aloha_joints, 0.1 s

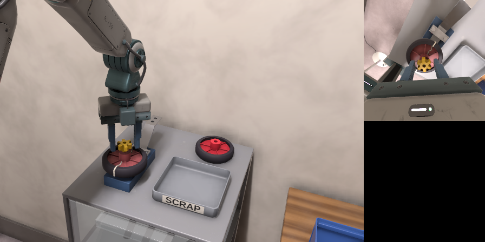R joints -4 21 6 114 -3 45 137, 497 72 986, -1 0 -100, 82 -58 -1, 46. Torso joints 541. Camera -10 -425 1475, 72 48 -51, 59 -81 7
[-0.070, 0.371, 0.111, 1.994, -0.051, 0.788, 2.398, 0.42, 0.541]

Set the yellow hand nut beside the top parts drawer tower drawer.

[-0.070, 0.371, 0.111, 1.993, -0.051, 0.788, 2.398, 0.27, 0.541]
